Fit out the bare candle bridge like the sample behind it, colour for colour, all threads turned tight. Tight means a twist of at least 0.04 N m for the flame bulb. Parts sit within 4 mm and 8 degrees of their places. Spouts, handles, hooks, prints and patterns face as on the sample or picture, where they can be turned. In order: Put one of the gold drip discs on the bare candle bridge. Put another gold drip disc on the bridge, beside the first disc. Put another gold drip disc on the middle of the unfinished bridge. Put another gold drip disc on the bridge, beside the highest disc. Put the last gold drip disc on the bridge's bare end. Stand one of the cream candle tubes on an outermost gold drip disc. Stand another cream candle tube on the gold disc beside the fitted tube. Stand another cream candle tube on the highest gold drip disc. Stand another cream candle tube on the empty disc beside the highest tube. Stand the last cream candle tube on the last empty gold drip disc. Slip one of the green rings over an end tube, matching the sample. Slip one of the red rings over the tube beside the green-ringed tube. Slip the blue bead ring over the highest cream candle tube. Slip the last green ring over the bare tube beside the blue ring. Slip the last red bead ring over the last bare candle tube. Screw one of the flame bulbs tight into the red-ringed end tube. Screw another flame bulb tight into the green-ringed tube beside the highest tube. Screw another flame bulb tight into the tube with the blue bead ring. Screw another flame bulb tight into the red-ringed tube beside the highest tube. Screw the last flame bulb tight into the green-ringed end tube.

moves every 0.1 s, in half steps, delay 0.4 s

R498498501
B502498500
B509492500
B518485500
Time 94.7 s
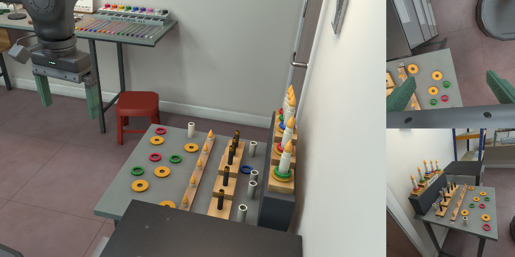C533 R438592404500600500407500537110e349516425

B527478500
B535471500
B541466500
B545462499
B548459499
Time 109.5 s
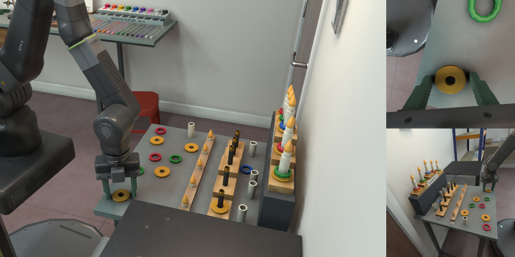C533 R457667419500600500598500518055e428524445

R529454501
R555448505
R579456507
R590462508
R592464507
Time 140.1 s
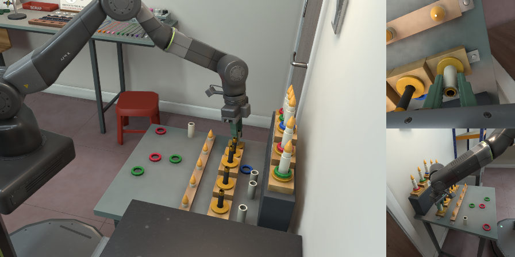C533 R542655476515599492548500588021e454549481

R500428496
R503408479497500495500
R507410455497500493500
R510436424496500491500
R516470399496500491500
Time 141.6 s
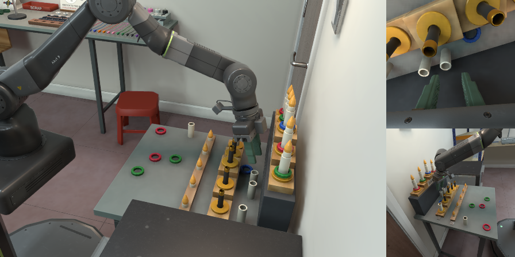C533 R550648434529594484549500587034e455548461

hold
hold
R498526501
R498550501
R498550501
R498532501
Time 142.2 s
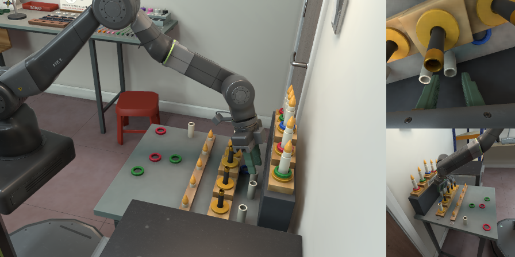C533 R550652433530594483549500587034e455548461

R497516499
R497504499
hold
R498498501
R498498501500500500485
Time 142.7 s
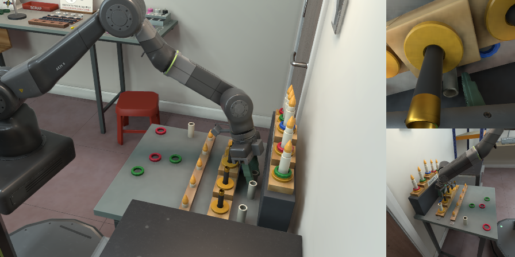C533 R550662433530594483549500587034e459554461

hold
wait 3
R498498501500500500497
R498494501
R498470501
R497444504
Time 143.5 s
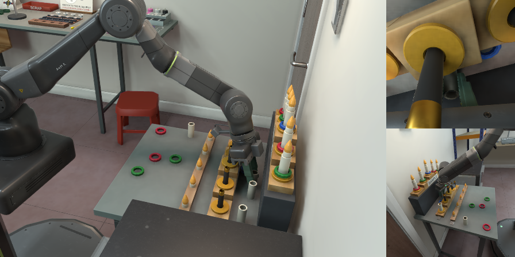C533 R550662433529594483549500587021e459554461

R490422516
R482418528
R476424547
R468438562
R461452572
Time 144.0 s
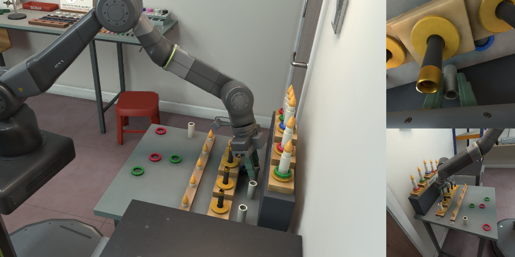C533 R550654434529594483549500587021e457550461

R460464574
R465476566
R473486551
R484494527
hold
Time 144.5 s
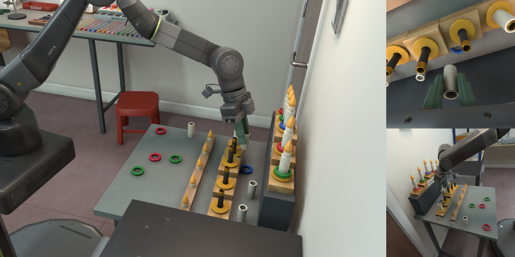C533 R542637449530594483549500587021e445537468

R497498499502500499500
hold
hold
R498508501
R498516501
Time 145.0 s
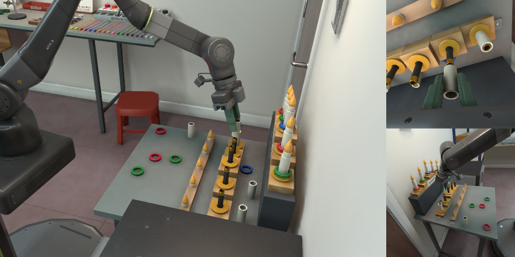C533 R537634458529594483549500587021e440533473

R498520501
R498522501
R498540501
R497554499
R497554499
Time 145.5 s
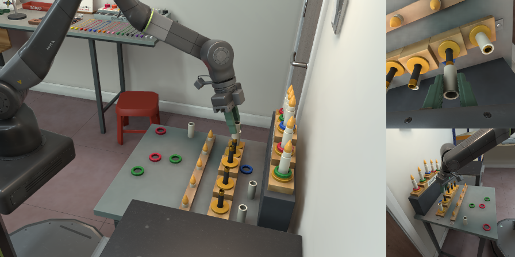C533 R537637458530594484549500587021e441533473

R497538499
R498518501
hold
hold
hold
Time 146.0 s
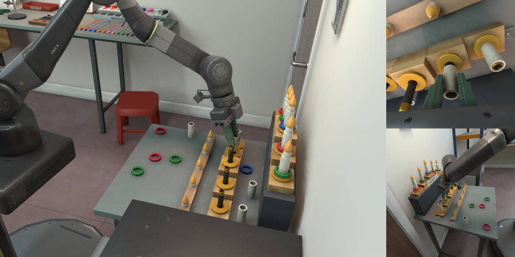C533 R537649458530594484549500587021e445538474

R497498499500500500513
hold
hold
R498498501
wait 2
R497480499
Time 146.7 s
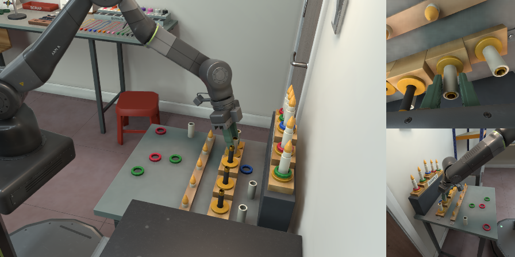C533 R537650458530594484549500587034e447539474

R497450499499498498500
R500424491499494498500
R506412475499488498500
R514432451498484496500
R521472423498482496500
R526510410498484496500
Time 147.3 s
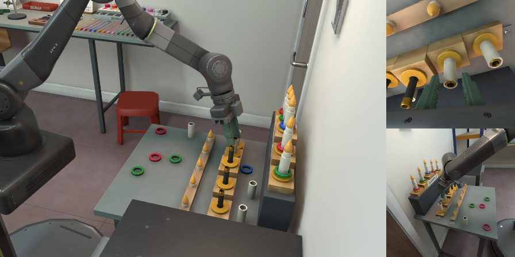C533 R537641458531594484547500588034e442535473

R527534407498488496500
R523548414
R522556416499498498500
R518558431
R512556450
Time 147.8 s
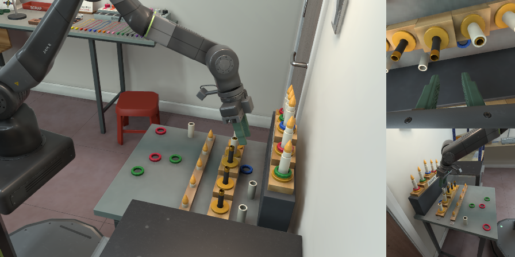C533 R543635440535593487534500594034e442534465

R505540473
R502518490
hold
hold
hold
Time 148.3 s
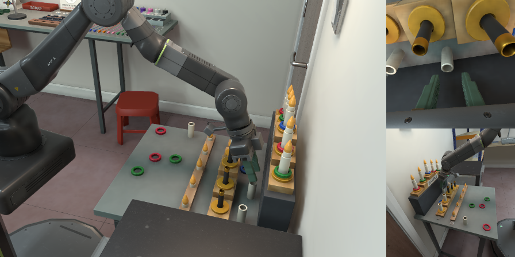C533 R548650422536592488533500595034e452545454

hold
hold
R499498503
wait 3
R497526499
R497550499
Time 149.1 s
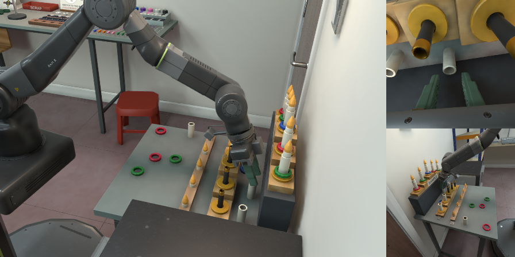C533 R549651422536592488533500595034e453546454

R498550501
R498534501
R498516501
hold
hold
R498498501500500500485
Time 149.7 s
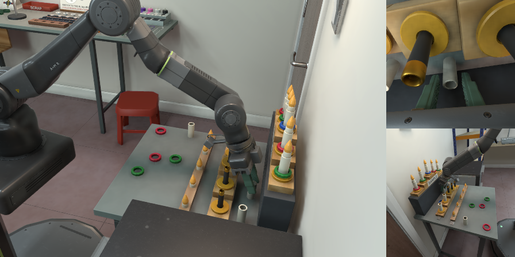C533 R548660422536592488533500594034e456550453

hold
hold
hold
R498494501500500500496
R498468501
R496436502
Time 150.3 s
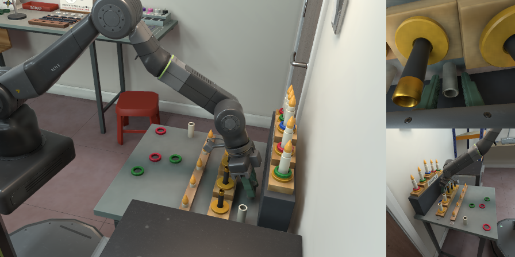C533 R548662422536592488533500594021e457552453

R494412505
R490402511
R484402521
R473410535
R459432553
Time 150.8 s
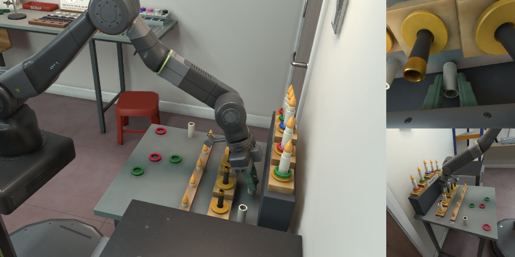C533 R548655422536592488533500594021e454548453

R448458567
R449482564
R460496550
R478502528
hold
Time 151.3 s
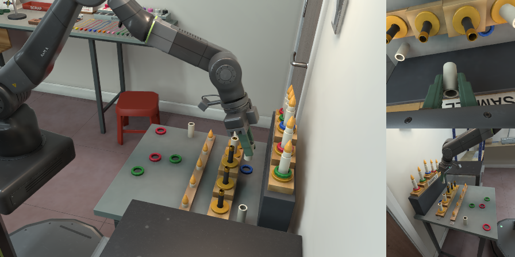C533 R542631430536592488533500594021e442533458

hold
R497498499
R497500499
R498506501
R498516501
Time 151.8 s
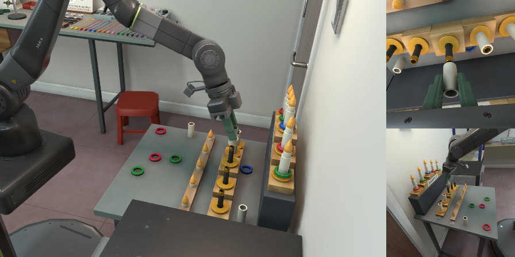C533 R534630441536592487533500594021e435527463

R496520502
R498524501
R498540501
R497556499
R497552499
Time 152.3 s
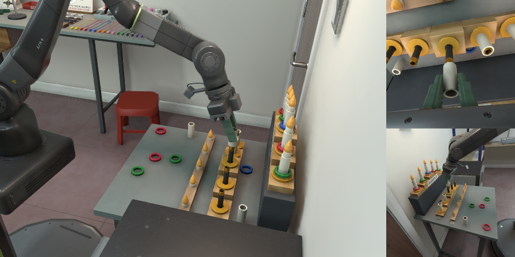C533 R534632441536592488533500594021e436528463

R498536501
R498516501
hold
hold
R498500501500500500513
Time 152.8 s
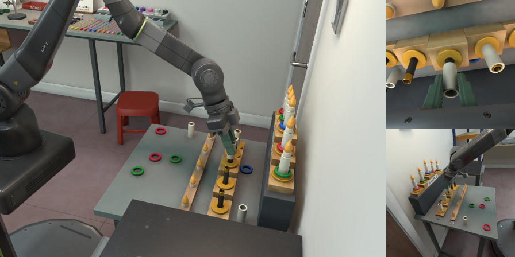C533 R534644440536592488533500594021e442533463

hold
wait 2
R497498499
hold
R498494501
R498470501
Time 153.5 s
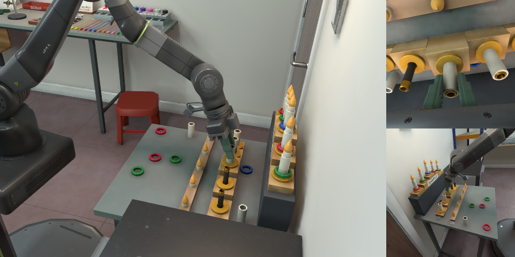C533 R534645441536592488533500594030e442533463

R497440499
R498418492502498504500
R499414480502496508500
R504442452503496510500
R507480426504496509500
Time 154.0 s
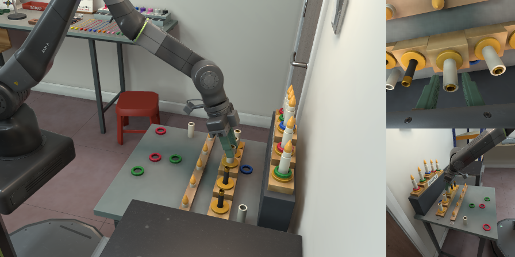C533 R534641441536592488533500594034e441532463

R508518414504496509500
R505544418503496510500
R505556422503496510500
R506558424503496510500
R506560424503496510500
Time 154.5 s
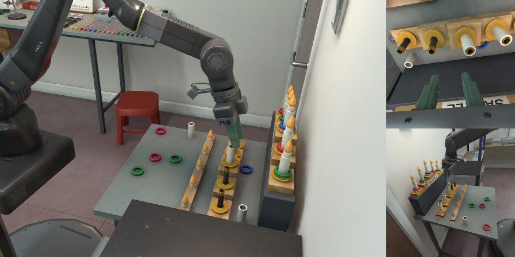C533 R535628428530595491530499596034e437529458

R506560429502496508500
R504554443501496506500
R503544459501498506500
R501524479
R500508496
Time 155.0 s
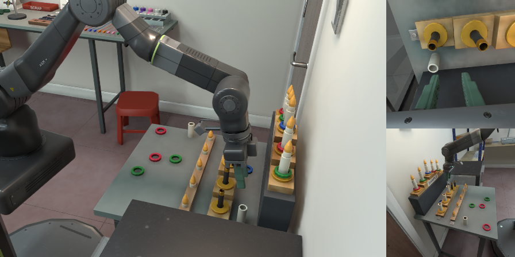C533 R537645405520598495525500597034e451546443

hold
hold
R498526501
R498550501
R498550501
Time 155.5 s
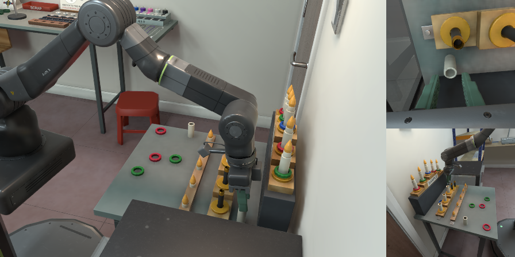C533 R538652399517599496524500597034e454551439

R500532500
R498516501
hold
hold
hold
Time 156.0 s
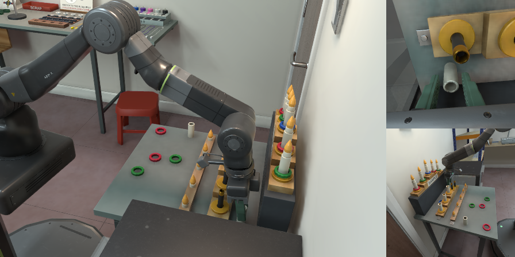C533 R538661399517599496524500597034e457555438

R499498503500500500485
hold
hold
hold
R498494501500500500496
R498472501
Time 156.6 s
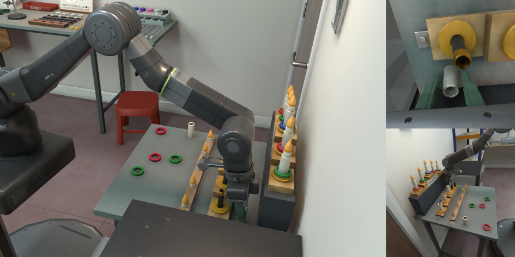C533 R538662399517599496524500597030e457556438

R497444504
R494422512
R492416524
R485420543
R477432560
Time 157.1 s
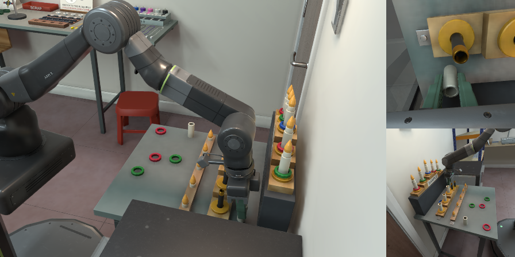C533 R538658399517599496524500597021e457555438

R471450574
R469468579
R474482570
R479492554
R488498530
